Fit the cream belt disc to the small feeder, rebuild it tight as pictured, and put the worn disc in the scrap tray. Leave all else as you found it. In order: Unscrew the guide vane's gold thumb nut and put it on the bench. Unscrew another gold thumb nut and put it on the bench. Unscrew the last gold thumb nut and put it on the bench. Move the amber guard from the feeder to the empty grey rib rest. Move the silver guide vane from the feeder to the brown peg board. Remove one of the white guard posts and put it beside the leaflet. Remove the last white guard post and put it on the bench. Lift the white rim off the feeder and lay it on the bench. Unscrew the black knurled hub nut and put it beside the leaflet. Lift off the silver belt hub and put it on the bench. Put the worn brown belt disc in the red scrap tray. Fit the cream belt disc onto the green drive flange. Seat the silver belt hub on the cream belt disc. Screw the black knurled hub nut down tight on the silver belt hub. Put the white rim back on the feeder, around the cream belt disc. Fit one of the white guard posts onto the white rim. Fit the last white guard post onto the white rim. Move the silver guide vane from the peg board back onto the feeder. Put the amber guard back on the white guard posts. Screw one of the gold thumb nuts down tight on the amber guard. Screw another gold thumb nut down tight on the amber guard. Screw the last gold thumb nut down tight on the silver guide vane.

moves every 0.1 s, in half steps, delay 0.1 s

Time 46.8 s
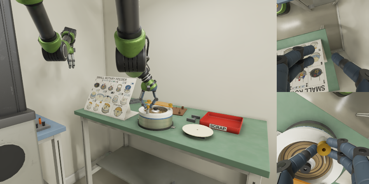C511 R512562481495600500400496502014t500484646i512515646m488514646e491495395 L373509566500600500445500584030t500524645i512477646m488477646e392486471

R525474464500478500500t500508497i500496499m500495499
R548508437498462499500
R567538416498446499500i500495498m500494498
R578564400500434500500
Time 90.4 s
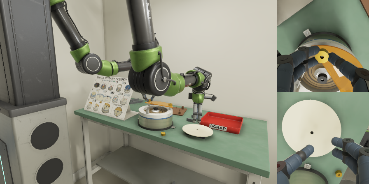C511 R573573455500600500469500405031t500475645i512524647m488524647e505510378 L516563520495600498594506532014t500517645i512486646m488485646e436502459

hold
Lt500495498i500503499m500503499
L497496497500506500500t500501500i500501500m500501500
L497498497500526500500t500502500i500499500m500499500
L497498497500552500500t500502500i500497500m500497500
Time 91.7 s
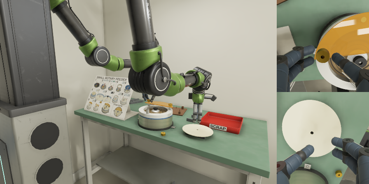C511 R573573455500600500469500405031t500475645i512524647m488524647e505510378 L516563519497600506552506415031t500525646i512477647m488477646e445493471

L495496496498642501500
L495496496498642501500
L495496496499644502500
L494496498499644502500
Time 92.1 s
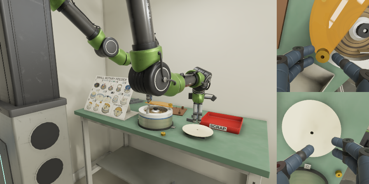C511 R573573455500600500469500405031t500475645i512524647m488524647e505510378 L516563520502600506473506404031t500525646i512477647m488477646e456482478

L495496496499644502500
L494496498499644502500
L494496498502644501500
L496496501502644501500
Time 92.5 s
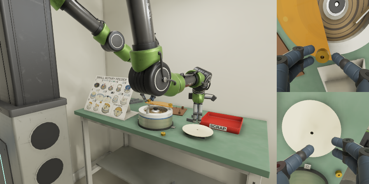C511 R573573455500600500469500405031t500475645i512524647m488524647e505510378 L516563520505600502411505455031t500525646i512477647m488477646e464474478

L494498500502644501500
L496498501502644501500
L496498501502644501500
L498498501502644501500
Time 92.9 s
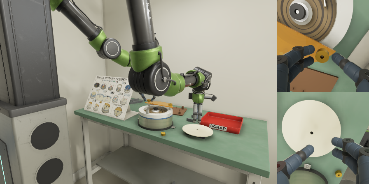C511 R573573454500600500469500405031t500475645i512524647m488524647e505510378 L516563520506600497407506536031t500525646i512477647m488477646e460484469

L498498501504644499500
L499498502502642499500
L500498500502642499500
L500498500502644499500
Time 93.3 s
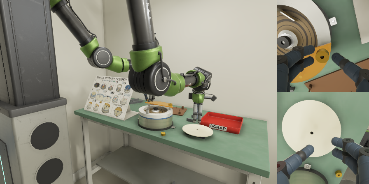C511 R573573455500600500469500405031t500475645i512524647m488524647e505510378 L516563520502600494464506593031t500525646i512477647m488477646e450495461

L500500500503644497500
L500498500501636496500
L499498502501596496500
L499496502501552496500
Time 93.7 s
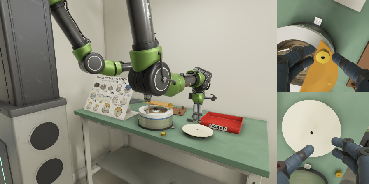C511 R573573455500600500469500405031t500475645i512524647m488524647e505510378 L516563520497600494542506590031t500525646i512477647m488477646e440501457

hold
L501498498
hold
hold
L499500498500498500500t500495500i500505500m500504500
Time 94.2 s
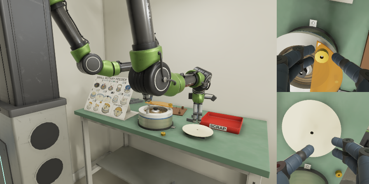C511 R573573455500600500469500405031t500475645i512524647m488524647e505510378 L516562520497600495555505584031t500525646i512477647m488477646e438502457

hold
L497500497500496500500t500495500i500506500m500504500
L498498499500496500500t500495500i500506500m500504500
L498498499500494500500t500495500i500506500m500504500
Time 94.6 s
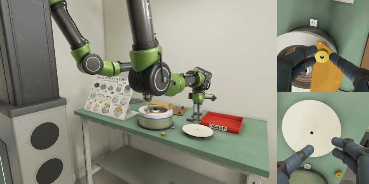C511 R573573455500600500469500405031t500475645i512524647m488524647e505510378 L516563520497600495553505584021t500520646i512482647m488481646e438502457

L498498499500492500500t500497500i500506500m500504500
L496498499500472500500t500500499i500501499m500504500
L496500499500448500500t500496499i500504499m500501500
L496500499500412500500t500492497i500506497m500503498
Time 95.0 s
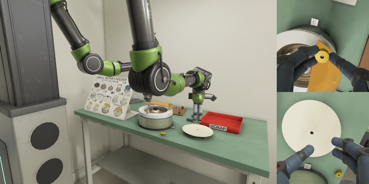C511 R573573455500600500469500405031t500475645i512524647m488524647e505510378 L516563520498600495545506589017t500518646i512485647m488484647e439502457

L496500499500382500500t500487496i500509497m500506498
L496498499502362501500t500487495m500507497
L495498496502354501500
L495498496501352502500t500489496
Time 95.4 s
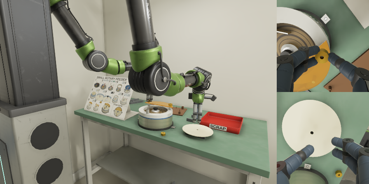C511 R573573455500600500469500405031t500475645i512524647m488524647e505510378 L516563520502600494481506598014t500516645i512486647m488485646e444499459

L495498496501352502500
L497498497499352502500
L497498497499352502500
L497498497499352502500
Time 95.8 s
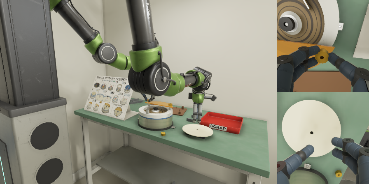C511 R573573455500600500469500405031t500475645i512524647m488524647e505510378 L516563520506600498414506550014t500516645i512486647m488485646e455490465

L497498495498354501500
L497498495498354501500
L497498495498352501500
L499496496498352501500
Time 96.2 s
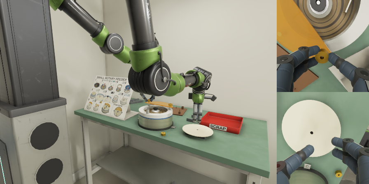C511 R573573454500600500469500405031t500475645i512524647m488524647e505510378 L516563519505600503405506469014t500517645i512486647m488485646e463478474

L499498498498352499500
L499498498499352498500
L499498498499352498500
L499498498499352498500
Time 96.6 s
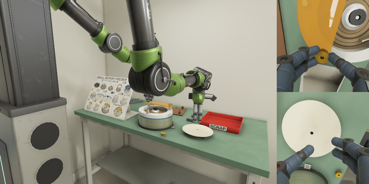C511 R573573454500600500469500405031t500475645i512524647m488524647e505510378 L516563519501600506461506408014t500517645i512486647m488485646e461476479

L499498498497350497500
L499498498499350498500
L499498498499358496500
L499498498499400496500
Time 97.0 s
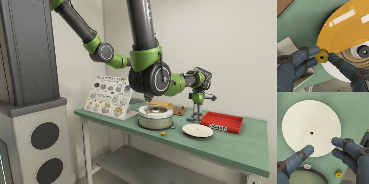C511 R573573455500600500469500405031t500475645i512524647m488524647e505510378 L516563519496600505544507410014t500517645i512486647m488485646e450488475

L499498498499446496500
L499498498499480498500
hold
hold
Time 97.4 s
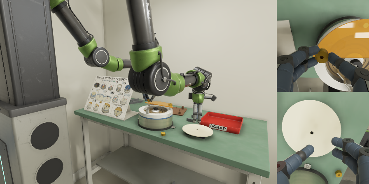C511 R573573455500600500469500405031t500475645i512524647m488524647e505510378 L516563519495600503571506430014t500516645i512486647m488485646e444494470

hold
L496496499t500492497i500507497m500504499
L496494499
L496492499t500491497i500508497m500505499
Lt500490496i500509497m500507498
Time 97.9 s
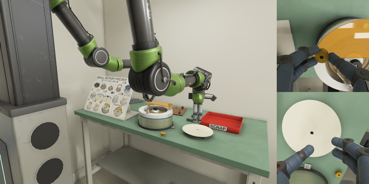C511 R573573455500600500469500405031t500475645i512524647m488524647e505510378 L516562519496600503571505430014t500516645i512485647m488484646e444494470

Lt500489496i500510497
Lt500491497i500508497m500506498
Lt500490497i500509497
Lt500489496i500510496m500507497
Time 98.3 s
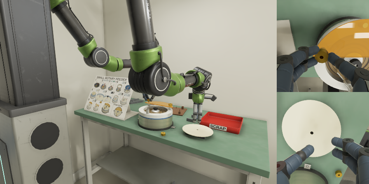C511 R573573455500600500469500405031t500475645i512524647m488524647e505510378 L516562519496600503571505430014t500516645i512485647m488484646e444494470

L499488498
L499472498
L490462493500498500500t500491497i500508497m500506498
L475462484500492500500t500493498i500507498m500504499
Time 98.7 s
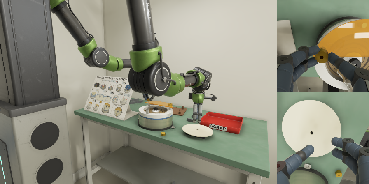C511 R573573455500600500469500405031t500475645i512524647m488524647e505510378 L516561519496600503571505430014t500516645i512486647m488484646e443494470

L450482471500482500500
L422510454500472500500t500492497
L397536438500464500500
L383550430499460502500t500491497i500508497m500506498
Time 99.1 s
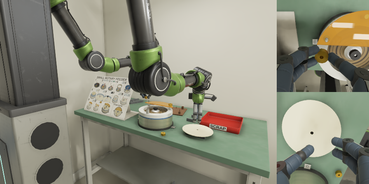C511 R573573455500600500469500405031t500475645i512524647m488524647e505510378 L510557515496600503577505436015t500516646i512485647m488484646e437500464

L384558428499458502500i500509497m500507498
L391564432499456502500t500493497i500507497m500505498
L410574444499462502500
L435584460
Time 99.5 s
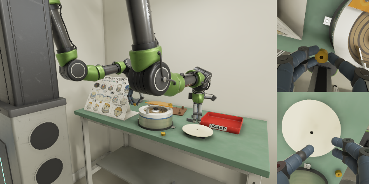C511 R573573454500600500469500405031t500475645i512524647m488524647e505510378 L491566504495600502590506457014t500516645i512485647m488484646e419510448

L461590476500490500500
L481590488
L492582493
L497570497t500491497i500508497m500506498
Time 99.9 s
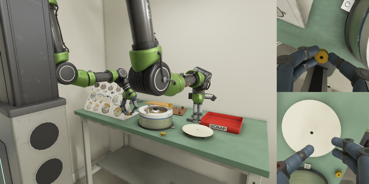C511 R573573455500600500469500405031t500475645i512524647m488524647e505510378 L483581498494600501594506466014t500516645i512485647m488484646e412511441

L498556499t500490497i500509497m500507498
L499540498i500510497
L498524499m500508497
Lt500492497i500508497m500507498
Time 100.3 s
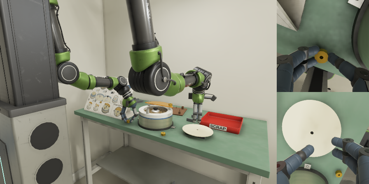C511 R573573455500600500469500405031t500475645i512524647m488524647e505510378 L483592498494600501594506466014t500516645i512485647m488484646e413511442

Lt500493497i500507497m500505498
hold
Li500507498
Lt500493498
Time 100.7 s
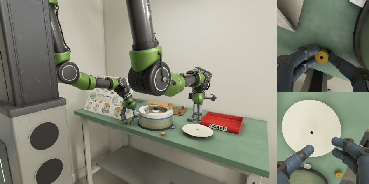C511 R573573455500600500469500405031t500475645i512524647m488524647e505510378 L483593498494600501594506466014t500516645i512485647m488484646e413511443

R497496503 Lt500495499i500505499m500504499
R482486524500494500500 Lt500498500i500502500m500501500
R467472553498490499500 Lt500501500i500499500m500499500
R447456586498482501500 Lt500502500i500498500m500498500
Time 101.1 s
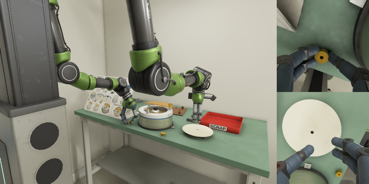C511 R572572455500600500470500405031t500475645i512524647m488524647e505510378 L483593498494600501594506466015t500517646i512485647m488484646e413511443

R434444610496478501500 L498496499t500503500i500497500m500497500
R423438625496474501500 L498478499t500504500i500496500m500496500
R420436628496474501500 L497460497500502500500t500512500i500486499m500488500
R420434628496474501500 L489450497500514500500t500519499i500480499m500480500
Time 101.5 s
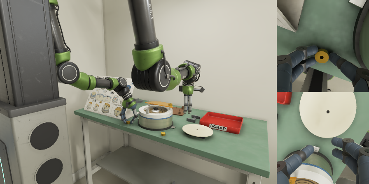C511 R563564472500600498481498402031t500475645i512524647m488524647e508509386 L483592498494600501594506466022t500520646i512482647m488481646e413511442

R424440621496476501500 L481452494500532500500t500525500i500475500m500475501
R438468596498480501500 L471464493500558500500t500524500i500476500m500476500
R457500566499486502500 L468478495501584498500
R477514535 L467486498503604497500
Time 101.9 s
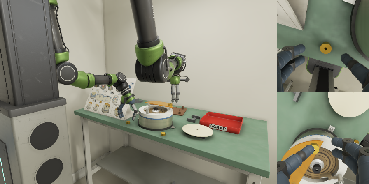C511 R550555492500600495495495400031t500475645i512524647m488524647e510504401 L480585498494600502588506452072t500545646i512457647m488456647e412511441

L470488503506616493500
L474490511512622493500m500499500
L478492516517624493500
R499498496500500500500 L479494521523624494500
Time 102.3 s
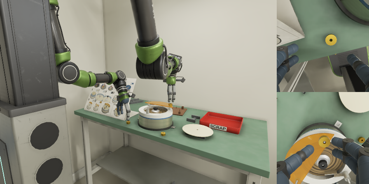C511 R547557497500600495498495400031t500475645i512524647m488524647e510502404 L475583499501600508542507410088t500553646i512448647m488448647e413511444

L479496523526624497500
L478494525529622500500
L476494524532622505500
L467490513528622512500
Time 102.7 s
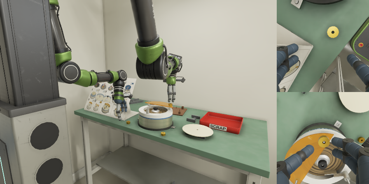C511 R547557497500600495499495400031t500475645i512524647m488524647e510502404 L472582503513597518473521406088t500553646i512448647m488448647e414511444

L454488501523622521500
L436482483514622529500
L424480469509620534500
L418476461502622536500
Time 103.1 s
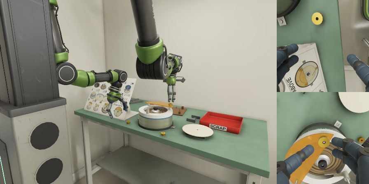C511 R547557497500600495499495400031t500475645i512524647m488524647e510502404 L465580504518596520417526450088t500553646i512448647m488448647e411512439

L417478456498622535500
L417478456493624531500
L418480454490624526500
L423482458491624522500
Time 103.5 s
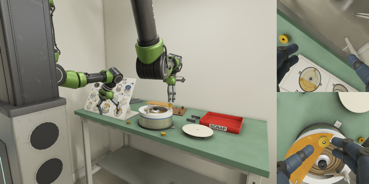C511 R547557497500600495499495400031t500475645i512524647m488524647e510502404 L451577498510599509402508517088t500553646i512448647m488448647e401512430

L427484464493624517500
L435486472497624511500
L441486482500624506500
L447488488501620502500
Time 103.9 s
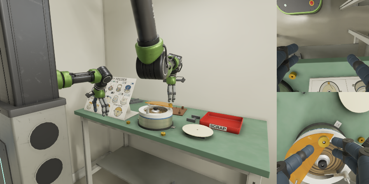C511 R547557497500600495499495400031t500475645i512524647m488524647e510502404 L439574491502600499437502578088t500553646i512448647m488448647e389510417

L455488491504608501500
L468490495504576499500
hold
hold
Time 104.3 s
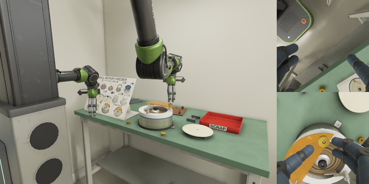C511 R547557497500600495499495400031t500475645i512524647m488524647e510502404 L431572490500600499495501600088t500553646i512448647m488448647e383505402

hold
hold
hold
R499512498
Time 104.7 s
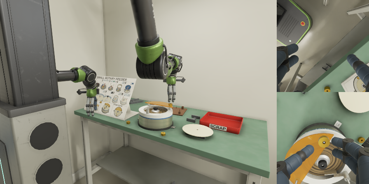C511 R547557497500600495498495400031t500475645i512524647m488524647e510502404 L430572490500600500501500600088t500553646i512448647m488448647e383504401

R497526495
R499538496
R499536496
R499526498
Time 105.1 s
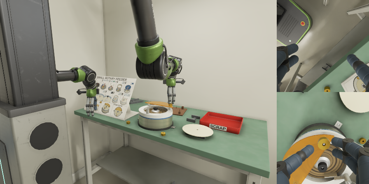C511 R547560497500600495499495400031t500475645i512524647m488524647e510502404 L430572490500600500501500600088t500553646i512448647m488448647e383504400

hold
R499504498
hold
hold
R501498496501498498500t500504500i500495500m500495500
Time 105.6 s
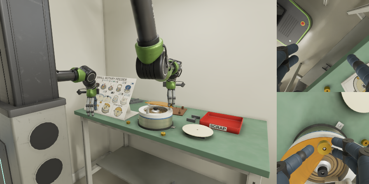C511 R547564497500600495499495400031t500475645i512524647m488524647e510502404 L430572490500600500501500600088t500553646i512448647m488448647e383504401

R501498496501496498500
Rt500504500i500495500m500495500
R501498498502496501500t500504500i500495500m500495500
R501498498502496501500t500504500i500495500m500495500
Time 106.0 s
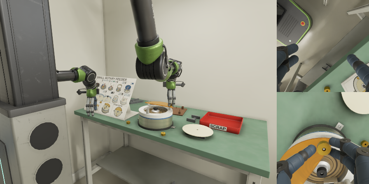C511 R547564496501600495500495400022t500480645i512519647m488519647e510502404 L430572490500600500501500600088t500553646i512448647m488448647e383504401

R499498498500492500500t500504500i500495500m500495500
R499498498500474500500t500499500i500495500m500500499
R498500499500450500500t500505498i500496498m500496498
R499500498500414500500t500511496i500493497m500492497
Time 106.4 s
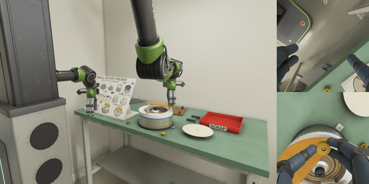C511 R547564496501600495509495401018t500481646i512515647m488517647e510502404 L430572490500600500501500600088t500553646i512448647m488448647e383504401

R496498499500386500500t500509496i500495497m500494498
R495498496500368500500t500510496i500493497m500494498
R497498497501362502500t500511496i500492497m500493498
R497496495501358502500t500512496i500491497m500492498
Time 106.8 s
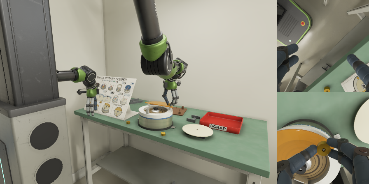C511 R547564496505600496566494425016t500482645i512515646m488515646e515499408 L430572490500600500501500600088t500553646i512448647m488448647e383504401

R497496495501358502500t500513495i500489496m500491497
R497496495499358502500t500514495m500490497
R499496496499360502500
R500496494499360502500
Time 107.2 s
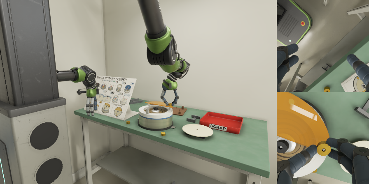C511 R547564496505600501600495498015t500483645i512515646m488515646e521490419 L430572490500600500501500600088t500553646i512448647m488448647e383504400

R500496494499360502500
R500496494498358499500
R502496494498358499500
R501496496498358499500
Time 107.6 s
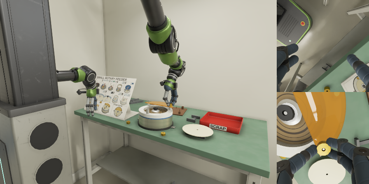C511 R547564496503600504570495571014t500483645i512515646m488514646e523478431 L430572490500600500501500600088t500553646i512448647m488448647e383504400

R501496496500358500500
R501496496500358500500
R501496496500360500500
R503496497501360498500
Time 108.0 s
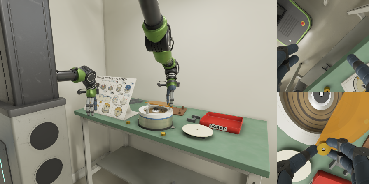C511 R547564496499600505496495600014t500483645i512515646m488514646e519476435 L430572490500600500501500600088t500553646i512448647m488448647e383504400

R502498499501360498500
R502498499501358498500
R501496498499358498500
R501496498501358498500
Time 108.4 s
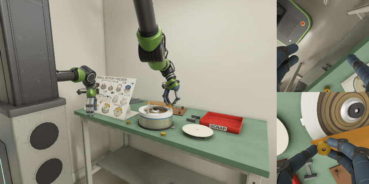C511 R548564496495600503424494565014t500483645i512515646m488514646e512487426 L430572490500600500501500600088t500553646i512448647m488448647e383504400

R500498500501358498500
R500498500501358498500
R500498500501360498500
R498496499502360499500
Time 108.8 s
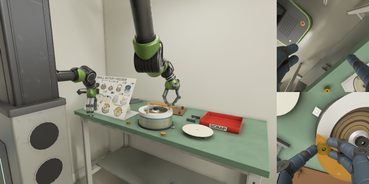C511 R548564496494600498401494489014t500483644i512515646m488514646e507497414 L430572490500600500501500600088t500553646i512448647m488448647e383504400

R500496500502366499500
R500496500502404499500
R501496498502448499500
hold
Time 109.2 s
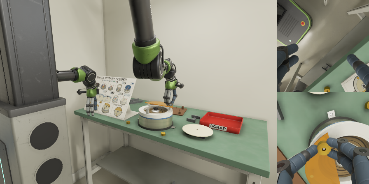C511 R547564496497600495431495428014t500484644i512515646m488514646e507502406 L430572490500600500501500600088t500553646i512448647m488448647e383504400

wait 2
Ri500488495
Rt500506498i500494498m500495499
R501498498500502500500t500499500i500500501m500499500
R501498498500516500500t500499500i500501500m500501500
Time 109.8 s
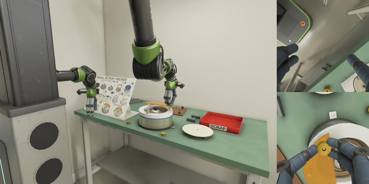C511 R548564496497600496433495426015t500483645i512515647m488515647e507502405 L430572490500600500501500600088t500553646i512448647m488448647e383504401

R501498496500538500500t500497500i500502500m500503500
R499500496500568500500t500497500i500503499m500503499
R499500496500602500500t500494500i500507499m500507499
R499498496500626500500
